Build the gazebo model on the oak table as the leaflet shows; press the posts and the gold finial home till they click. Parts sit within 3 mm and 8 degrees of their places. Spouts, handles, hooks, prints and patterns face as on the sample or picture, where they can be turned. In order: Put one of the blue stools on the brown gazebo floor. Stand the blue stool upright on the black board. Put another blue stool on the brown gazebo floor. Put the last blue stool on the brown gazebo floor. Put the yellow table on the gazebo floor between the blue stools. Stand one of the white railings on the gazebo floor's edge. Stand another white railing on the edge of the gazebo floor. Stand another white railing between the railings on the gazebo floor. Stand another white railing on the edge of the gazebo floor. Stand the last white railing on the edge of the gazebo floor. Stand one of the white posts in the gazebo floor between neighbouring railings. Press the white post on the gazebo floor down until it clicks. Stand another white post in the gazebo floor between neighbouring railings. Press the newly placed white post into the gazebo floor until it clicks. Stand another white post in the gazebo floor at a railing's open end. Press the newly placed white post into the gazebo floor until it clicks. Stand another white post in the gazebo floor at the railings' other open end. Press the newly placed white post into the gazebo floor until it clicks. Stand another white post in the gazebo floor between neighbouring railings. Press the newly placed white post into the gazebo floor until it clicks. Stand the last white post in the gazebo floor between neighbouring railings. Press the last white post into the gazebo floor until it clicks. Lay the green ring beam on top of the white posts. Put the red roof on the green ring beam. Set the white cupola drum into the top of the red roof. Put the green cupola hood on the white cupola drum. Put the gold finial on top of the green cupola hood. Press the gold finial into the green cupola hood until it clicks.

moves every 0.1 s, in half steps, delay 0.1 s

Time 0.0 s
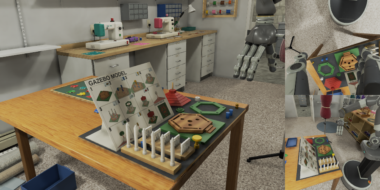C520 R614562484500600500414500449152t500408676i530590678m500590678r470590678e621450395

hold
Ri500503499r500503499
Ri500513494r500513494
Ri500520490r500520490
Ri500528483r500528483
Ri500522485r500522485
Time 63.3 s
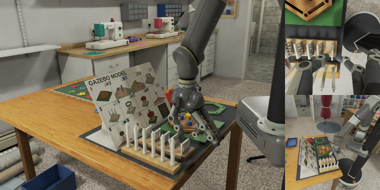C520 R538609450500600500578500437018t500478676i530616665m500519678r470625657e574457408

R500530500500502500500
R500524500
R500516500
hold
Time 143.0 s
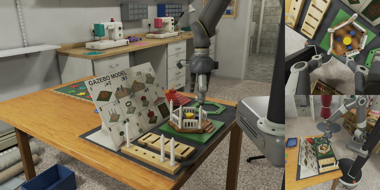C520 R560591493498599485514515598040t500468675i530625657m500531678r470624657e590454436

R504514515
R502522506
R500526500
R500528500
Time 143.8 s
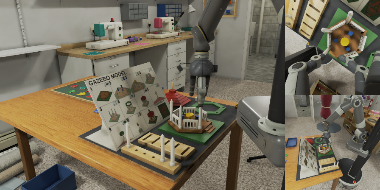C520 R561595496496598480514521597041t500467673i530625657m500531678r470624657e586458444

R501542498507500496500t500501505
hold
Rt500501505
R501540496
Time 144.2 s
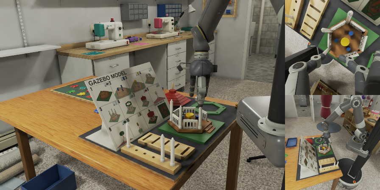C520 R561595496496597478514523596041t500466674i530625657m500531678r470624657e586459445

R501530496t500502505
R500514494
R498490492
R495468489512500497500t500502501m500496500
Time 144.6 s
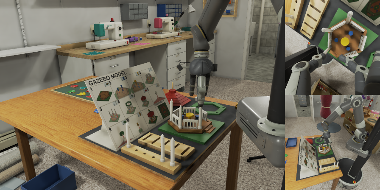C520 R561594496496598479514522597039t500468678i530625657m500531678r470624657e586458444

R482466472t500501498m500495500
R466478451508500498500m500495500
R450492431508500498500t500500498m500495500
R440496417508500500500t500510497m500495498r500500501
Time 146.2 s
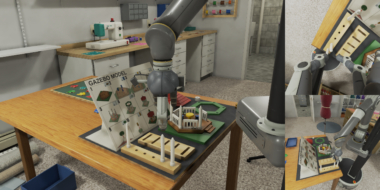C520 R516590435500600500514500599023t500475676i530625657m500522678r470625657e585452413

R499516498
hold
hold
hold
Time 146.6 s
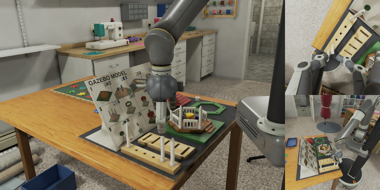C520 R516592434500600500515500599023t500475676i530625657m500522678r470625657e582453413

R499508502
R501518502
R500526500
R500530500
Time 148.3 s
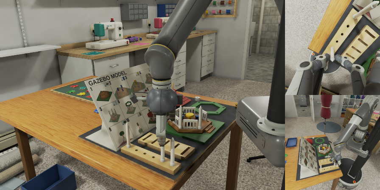C520 R516603434500600500515500599012t500481676i530625657m500516678r470625657e574457414

Rt500501499m500498499
Rt500503498i500497502m500494497r500497502
Rt500506497i500493506m500490495r500493506
Rt500507497i500493506m500489495r500493506
Ri500492506r500492506
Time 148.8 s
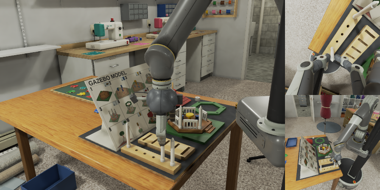C520 R516603434500600500515500599009t500482675i530622659m500515677r470622659e574457414

Ri500492506r500492506
Ri500492506r500492506
Ri500492505r500492505
Ri500492505r500492505
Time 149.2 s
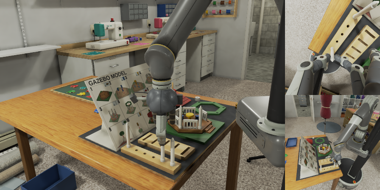C520 R516603434500600500515500599008t500483675i530613666m500514677r470613666e574457414

R502498499i500492505r500492505
R502488499i500492505r500492505
R500472500i500492504r500493504
R500446500
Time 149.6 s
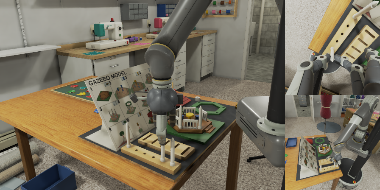C520 R516602434500600500515500599008t500483675i530603673m500514677r470603673e575456414

R502422501
R505406505i500497501r500498501
R512402513
R526412534
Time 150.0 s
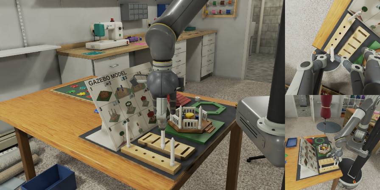C520 R516586435499600500515500599008t500483675i530596675m500514677r470598675e587451413

R544428552
R556454567
R563476578
R566488581501500498500
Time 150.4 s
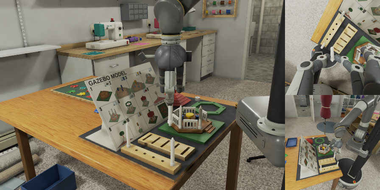C520 R525570445499600500514500599008t500483675i530595676m500514677r470597676e603447415

R569492583
R568496581
R566496581
R566494581
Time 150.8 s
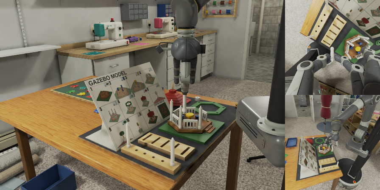C520 R540568463499600501514500599008t500483675i530595676m500514677r470597676e610447417

R568494581
R568494581
R566494581504500499500
R566502581
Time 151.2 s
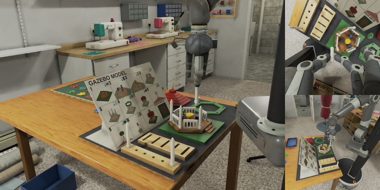C520 R555567481500600500514500599008t500483675i530595676m500514677r470597676e612447418

R565516577
R554542566e450510528
R541566551e435514537
R525580530
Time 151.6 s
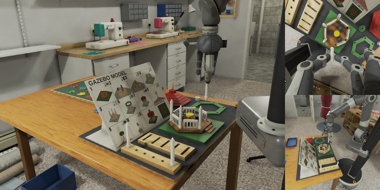C520 R569571498499600501514499599008t500483675i530595676m500514677r470597676e606448423

R513580515
R503560503
R499538498
R499516496
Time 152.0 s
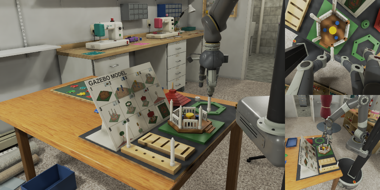C520 R573587503500600501514499599008t500483675i530595676m500514677r470597676e593452432

R499504498
hold
hold
R498510501
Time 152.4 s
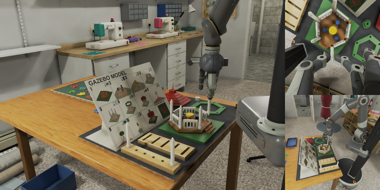C520 R573590503500600502514498599008t500483675i530595676m500514677r470597676e592452433

R498522501
R500530500
R502532499
R500528500500500500500
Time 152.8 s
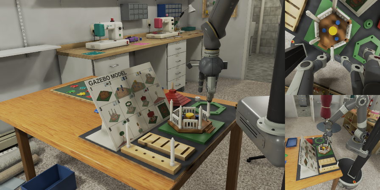C520 R572594503500600502514498599008t500483675i530595676m500514677r470597676e590454435

R500520500
R501516502
R500512500
R500508500
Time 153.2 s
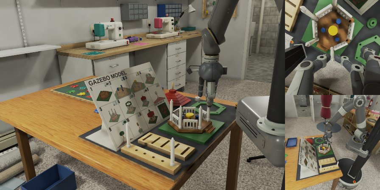C520 R572599503500600502515498599008t500483675i530595676m500514677r470597676e587456438

hold
hold
Rt500505498m500493497
Rt500502499m500497499
R500498500t500499500m500501500
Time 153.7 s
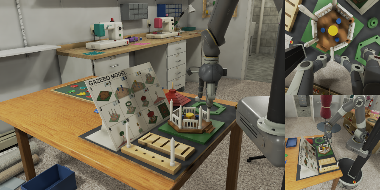C520 R572600503500600502514498599008t500483675i530595676m500515677r470597676e586456439

Rt500498500m500502500
Rt500496500m500503500
Rt500495500m500504500
Rt500488500i500514493m500512500r500513492
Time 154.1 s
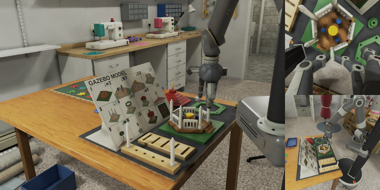C520 R572600503500600502514498599014t500480675i530595676m500517677r470597676e586456438

Rt500489500i500520489m500512500r500517490
Rt500491500i500520488r500516490
Ri500516489r500515489
R500498500i500511491m500502501r500511491
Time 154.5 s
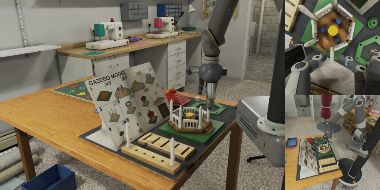C520 R572600503500600502514498599037t500469675i530615665m500529677r470614666e586456438

R500490500496500501500i500507494r500509493
R500478500490500501500
R501462504484500502500i500502498
R503454510482500503500
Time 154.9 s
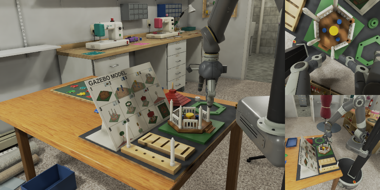C520 R572596503500600497514503599040t500468675i530623658m500531678r470624657e587455438

R504470524482500503500i500501499
R506492538484500502500
R505504540490500501500
R505508532494500500500
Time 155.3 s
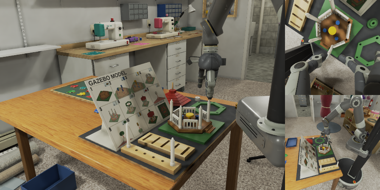C520 R573591507498599486514514598040t500468675i530624657m500531678r470624657e587457444

R504514515
R501522504e485512513
R500526500e484512509
R500528500
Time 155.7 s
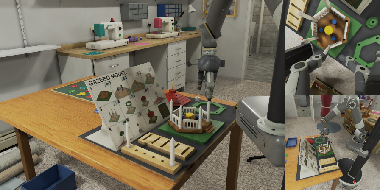C520 R574594512498598482514518597039t500468675i530624657m500531678r470624657e584461450

R502538499t500499502
R502544499
R501544498
R499502504500500500500t500499503m500502499
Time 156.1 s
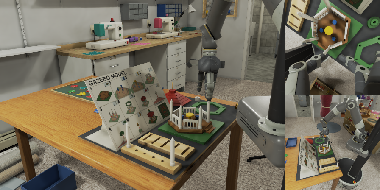C520 R574595512496598480514521597041t500466674i530624657m500531678r470624657e583463452

Rt500499504m500502500
hold
hold
R499508498
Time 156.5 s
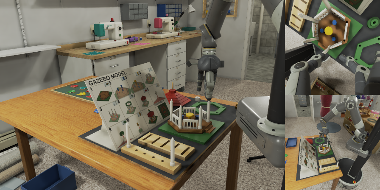C520 R573594513496598478514522597043t500466677i530624657m500532678r470624657e583463453

hold
R501506498t500499500
R501504498t500500499
hold
R500500500t500502500m500499500
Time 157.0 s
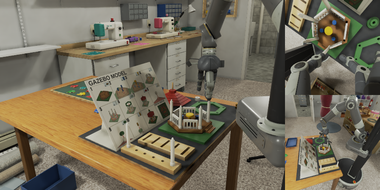C520 R573594513496598479514521597044t500465677i530624657m500532678r470624657e583463452

R500496500m500498500
R500488500t500502500
R500482500
R500482500
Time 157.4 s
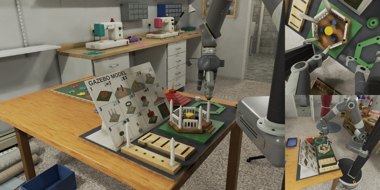C520 R573593513497598480514520597041t500467676i530624657m500531678r470624657e584462451

R500486500
hold
hold
hold
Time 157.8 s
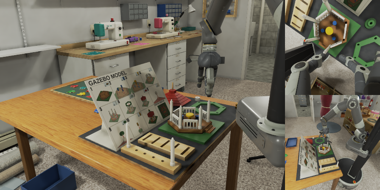C520 R573590513496598480514520597040t500467676i530624657m500531678r470624657e585461450

R499490496t500506500m500495500
R495480489
R483482469502500499500t500506500m500495500
R469492448504500499500t500502499m500498499
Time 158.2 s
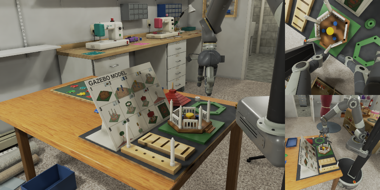C520 R573589512497598480514520597035t500470676i530624657m500528678r470624657e586460448

R457498427504500499500t500510497i500497503m500485495r500498501
R449500413506500498500t500502500i500501500m500497500r500500499
R447500407506500498500t500509497i500498502m500488496r500498502
R447500407506500498500t500498501i500501499m500505502r500502498
